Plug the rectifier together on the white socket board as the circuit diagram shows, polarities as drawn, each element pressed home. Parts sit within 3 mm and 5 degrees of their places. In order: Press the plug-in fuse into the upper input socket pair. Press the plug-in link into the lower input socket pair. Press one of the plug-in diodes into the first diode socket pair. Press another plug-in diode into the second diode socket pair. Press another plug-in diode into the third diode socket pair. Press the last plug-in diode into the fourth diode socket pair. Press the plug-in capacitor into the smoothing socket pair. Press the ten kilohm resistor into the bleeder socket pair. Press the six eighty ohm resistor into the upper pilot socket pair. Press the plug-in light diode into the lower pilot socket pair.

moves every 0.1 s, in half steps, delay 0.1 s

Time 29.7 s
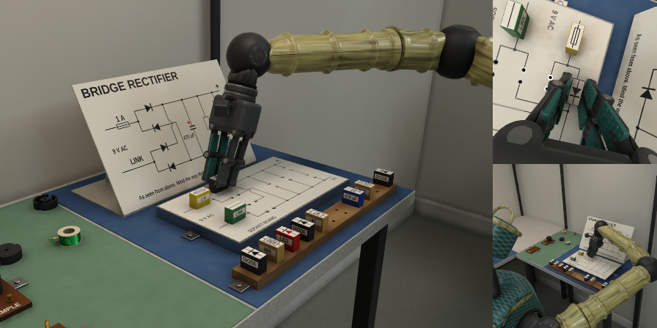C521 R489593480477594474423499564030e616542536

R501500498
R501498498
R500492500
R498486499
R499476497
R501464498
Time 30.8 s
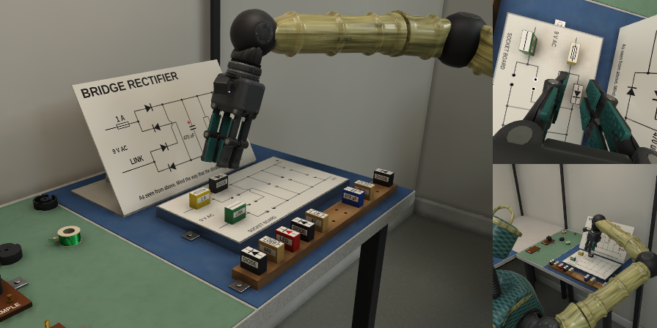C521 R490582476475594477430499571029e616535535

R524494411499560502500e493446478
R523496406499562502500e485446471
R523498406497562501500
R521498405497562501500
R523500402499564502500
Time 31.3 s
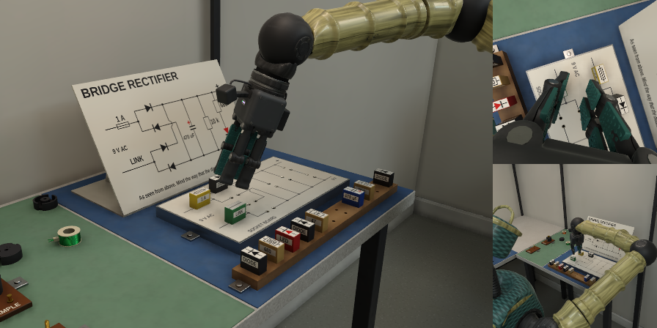C521 R496581451464593493478499598029e613520527

R523500402501566503500
R523500402499566502500
R522506403500564500500e444452406
R520514409500560500500e442466405
R516524425501552503500e449478414
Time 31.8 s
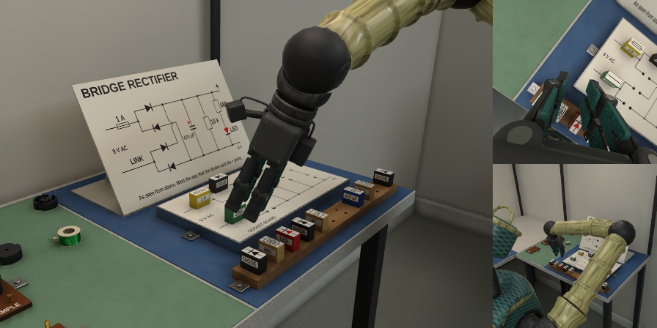C521 R503581424465592515539500592029e600502505

R511534449501536503500e460494437
R507540471500520500500e472506466
R502542488
R501536496
R500526500
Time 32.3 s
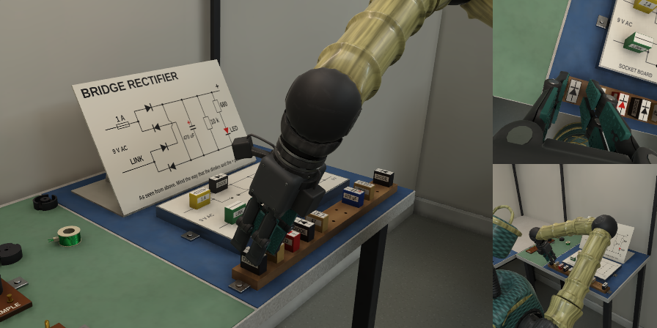C521 R505591412470592525564500577029e590501490

R499516502
hold
hold
hold
hold
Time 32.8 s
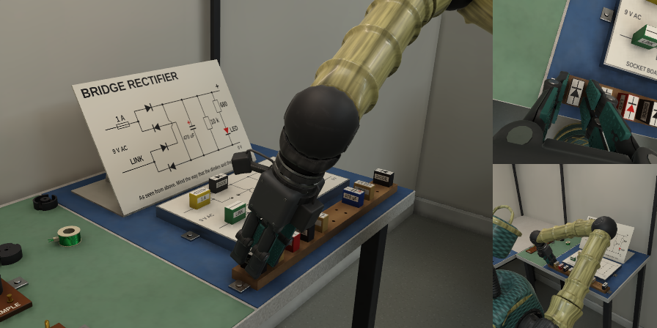C521 R505595412470592525564500577029e589503490

R500500500500500500471
hold
hold
hold
R501498498
R501486498
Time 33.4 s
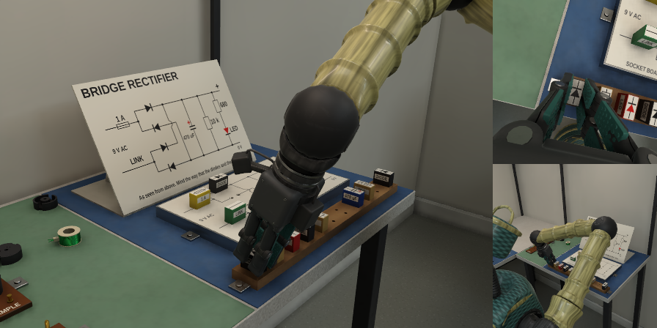C521 R505595412470592525564500577017e589503490

R500470500
R500450506500496500500
R499434515500490500500
R496434533500476500500
R494446555500460500500
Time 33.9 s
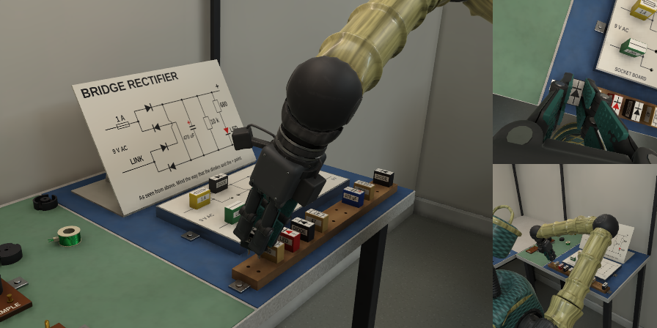C521 R505585413469592524561500579017e593498492

R491470578498444499500
R490488593498434499500
R489496594500432500500
R488498592500432500500
R487500589500432500500e553574585
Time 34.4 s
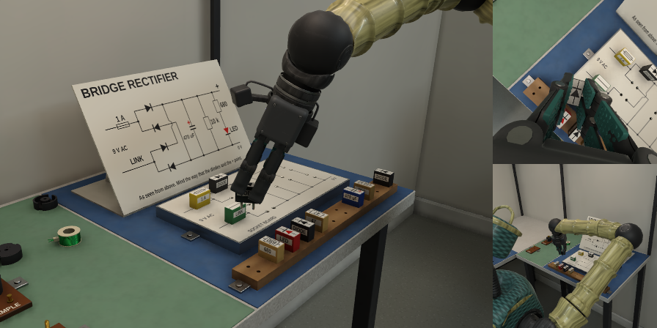C521 R503576434462592505512500599017e609506516

R489502590500434500500e547576574
R488504587500436500500
R487506585499436502500
R487514583501438503500
R488528577502442501500
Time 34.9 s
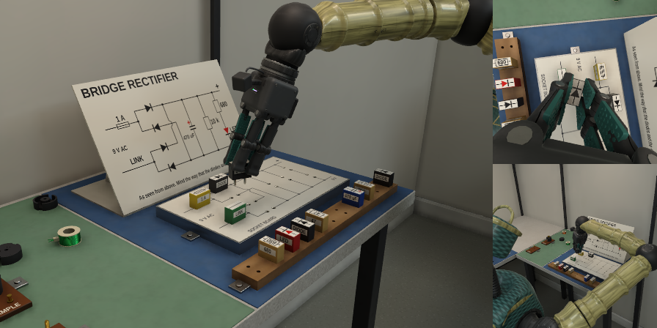C521 R499577459466592481451500587017e621526535

R490538560500452500500
R493540536500470500500
R498536516502486501500
R500526504
R500516500
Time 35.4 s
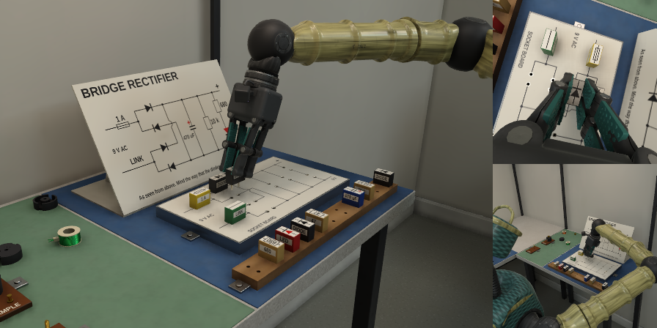C521 R497586473475592470423499564017e622539539

hold
hold
hold
hold
R498504499
R498506499
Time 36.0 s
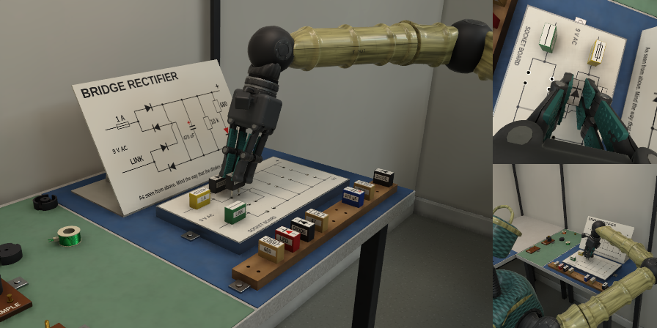C521 R497588474474592471423499564017e622540540

R501510498
R501514498
R500518500
R500522500
R501522498
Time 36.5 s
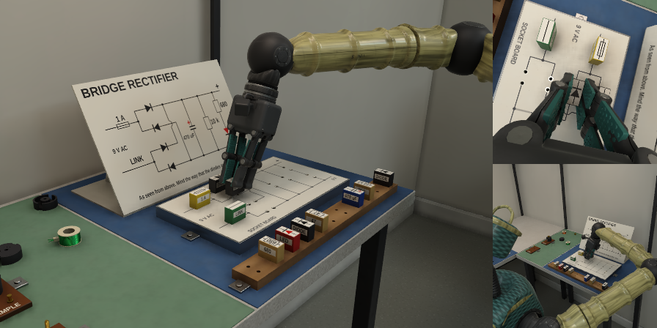C521 R497592474475592471423499564017e622541540

R501524498
R499532497
R498536499
R498536499
R498534499
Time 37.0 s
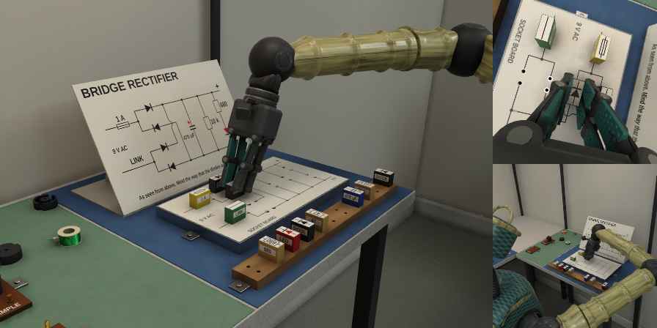C521 R497593473474592471423498564017e622542540

R498522499
R498510499
R498502499e498506499
R500498500
R500496500
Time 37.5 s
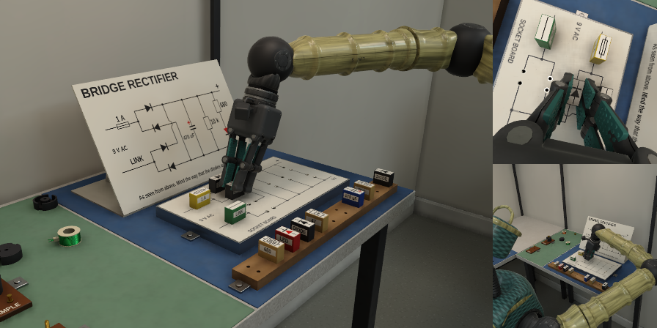C521 R497593473474592471423499564017e622542540

hold
hold
R500496500500500500512
hold
hold
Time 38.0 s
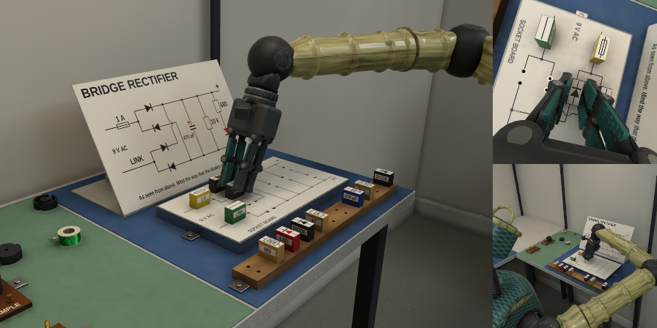C521 R497593473474592471423498564022e622542540

hold
R499498497
hold
R501492498
R500488500
R502476501500498500500
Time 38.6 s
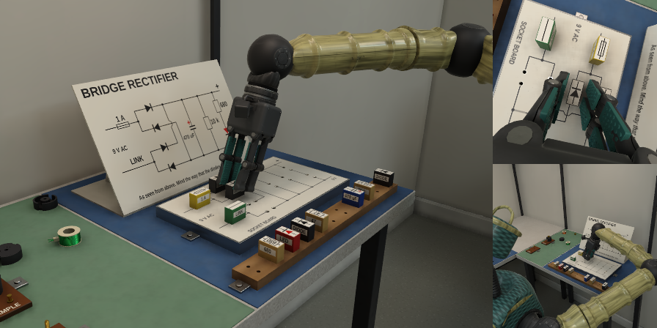C521 R497592473474592471423499564029e622542540

R504464500501496498500
R518460505504490495500
R537462510509478493500
R560470517516462491500
R581484523521448489500
